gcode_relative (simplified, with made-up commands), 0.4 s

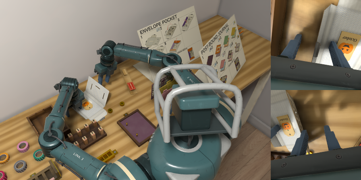R 624 -48 82, 7 21 -98, 13 -97 -20, 38. L 603 151 14, 14 2 -99, 12 -99 -1, 64. Base. Camera -224 403 1010, 54 -42 -72, -62 -79 0

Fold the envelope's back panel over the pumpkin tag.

T1 G91 G1 X-11.2 Y23.2 Z-30.4 A8.0 B0.7 C1.0 S37.7
T2 G91 G1 X0.0 Y0.0 Z0.0 A0.0 B0.0 C0.0 S64.2
